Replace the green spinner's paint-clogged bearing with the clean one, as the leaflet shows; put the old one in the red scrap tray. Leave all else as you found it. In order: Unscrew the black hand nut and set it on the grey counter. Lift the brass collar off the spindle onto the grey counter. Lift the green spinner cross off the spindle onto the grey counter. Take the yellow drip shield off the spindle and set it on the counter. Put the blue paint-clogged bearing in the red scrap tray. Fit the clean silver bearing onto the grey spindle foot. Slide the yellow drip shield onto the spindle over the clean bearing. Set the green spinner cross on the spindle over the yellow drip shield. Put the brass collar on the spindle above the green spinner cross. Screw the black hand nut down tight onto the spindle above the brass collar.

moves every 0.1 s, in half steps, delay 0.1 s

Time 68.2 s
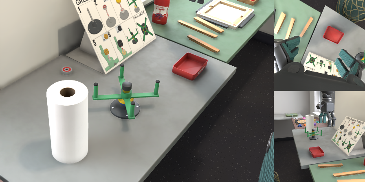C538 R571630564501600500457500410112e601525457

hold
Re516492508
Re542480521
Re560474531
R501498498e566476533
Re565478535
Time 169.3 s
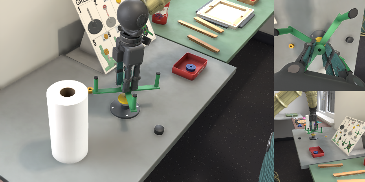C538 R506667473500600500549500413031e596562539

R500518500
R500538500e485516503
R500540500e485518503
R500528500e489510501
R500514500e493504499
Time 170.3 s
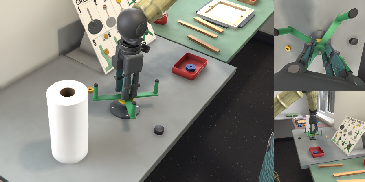C538 R506674473500600500549500413031e593565539

R500502500
hold
hold
R500502500500500500515
hold
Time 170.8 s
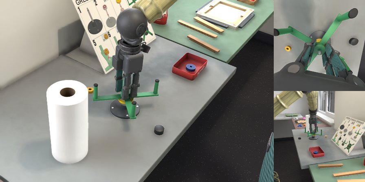C538 R506674473500600500549500413031e593565539

hold
hold
R501492498
R500478500
R500460500
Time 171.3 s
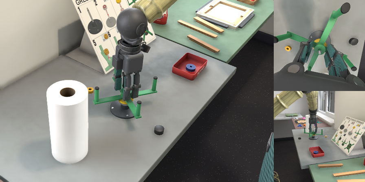C538 R506673473500600500549500413046e593565539

R500442500e521484499
R488444505e514490501
R468464520e497502500
R445492535e479516501
R427514548e463530501
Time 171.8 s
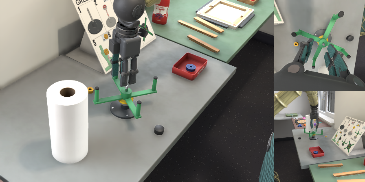C538 R501661476500600500549500413046e596562539

R417528556e454540499
R417538556e452544499
R425548550e452546499
R437558542e454546499
R456560528e464540499
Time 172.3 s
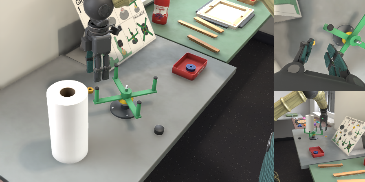C538 R480671490501600499549499413046e584573539

R477550515e477526499
R492534504e489516501
R498518499
R500508500
R500502500
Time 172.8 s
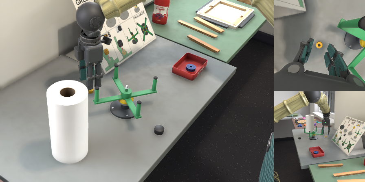C538 R476681493500600500549500413046e578580538

hold
hold
hold
hold
R500518500500500500493
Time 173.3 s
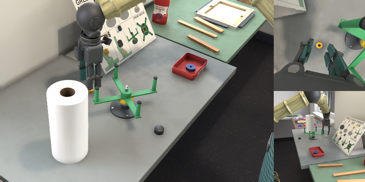C538 R476681493500600500549500413046e578580538

R500536500
R500538500
R500526500
R501514498
hold
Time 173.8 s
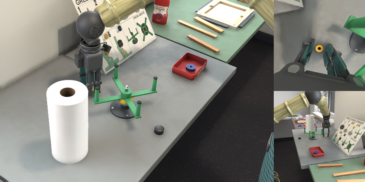C538 R476688493500600500549500413039e576582538

hold
hold
hold
R500500500500500500477
hold
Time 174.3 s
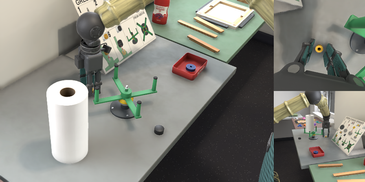C538 R476689493500600500549500413039e576582538

hold
hold
R500500500500500500494
hold
R500498500
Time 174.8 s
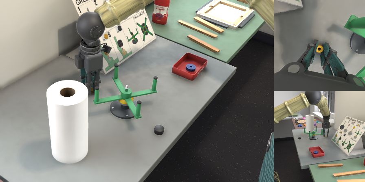C538 R476689493500600500549500413019e576583538

R500486500
R503470497e509490502
R515448489e522476502
R529434480e531462500
R548430467e541452500
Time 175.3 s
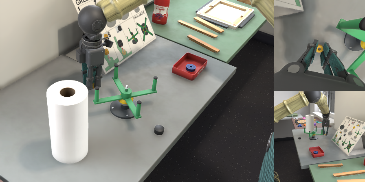C538 R478681492500600500549500413019e579580539

R561436457e544452500
R567444454e546454501
R571450452e546456501
R571454452e545458498
R569458453e541464497
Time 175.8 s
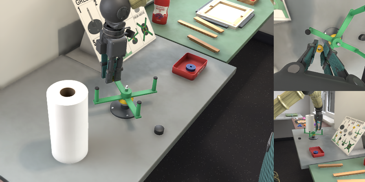C538 R495665480499600500549500413019e591567539

R557476462e530476499
R540498473e516488500
R520516485
R505518494
R501512498
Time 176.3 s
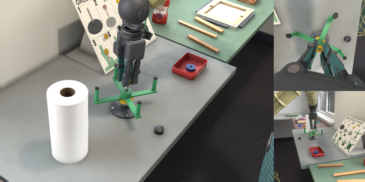C538 R506662473500600500549500413019e598561539

hold
hold
hold
hold
R498502499
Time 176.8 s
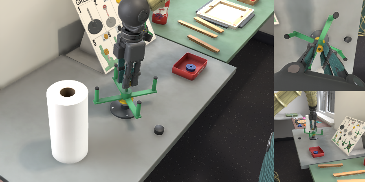C538 R506664473500600500549500413019e597561539

R498506499
R497508500
R500508500
R500510500
R500510500
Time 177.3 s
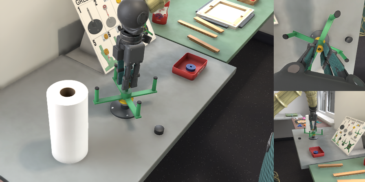C538 R506665473500600500549500413019e597562539

R498510499
R501510498
R501510498
R500514500
R500500500
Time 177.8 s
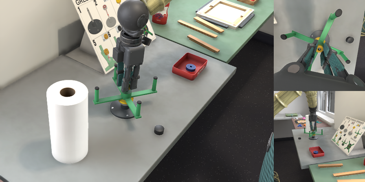C538 R506667473500600500549500413019e596562538

hold
hold
hold
hold
hold
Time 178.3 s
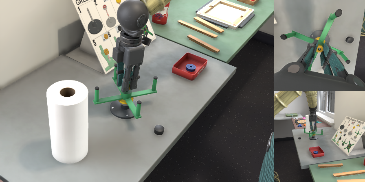C538 R506667473500600500549500413019e596562538

R500498500
R500496500
R501494498
hold
hold
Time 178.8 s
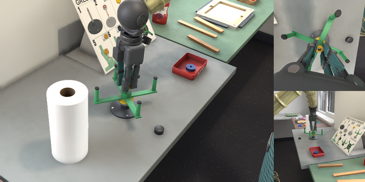C538 R506666473500600500549500413019e596562538

R500504500
R500508500
R500510500
R500510500
R501510498
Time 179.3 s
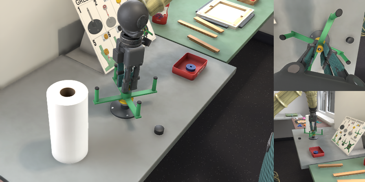C538 R506668473500600500549500413019e596562538

R501508498
R500508500
R500508500
hold
hold
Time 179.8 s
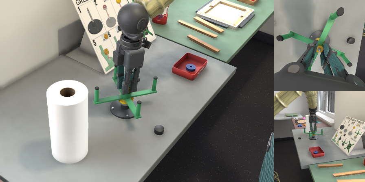C538 R506670473500600500549500413019e595562538

hold
R500500500
hold
hold
hold
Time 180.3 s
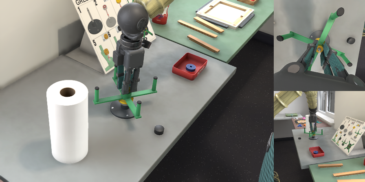C538 R506670473500600500549500413019e595562538

R500500500500500500527
hold
hold
hold
R498498499
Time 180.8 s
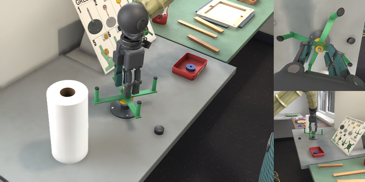C538 R506670473500600500549500413046e595562538

R498492499
R501480498
R501464498
R505456494500492500500
R522462479500470500500e515496507
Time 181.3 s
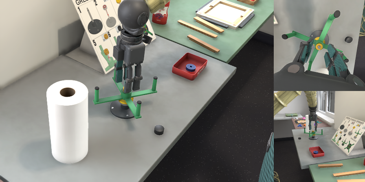C538 R506664473500600500549500413046e597561538

R539476462500446500500e513506516
R552494449500426500500e506514518
R558508442500414500500e499522517
R560514443500410500500e493526518
R557518446500410500500e486530517
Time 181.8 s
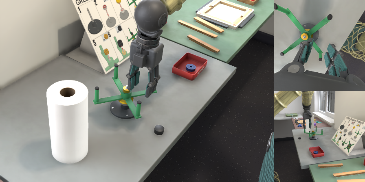C538 R519661461500600500591500458046e599562541

R553528448500410500500e479534516
R548542451500410500500e471540513
R539556462498416499500e466546510
R527564473498428499500e463548511
R514554486500448500500e470540509
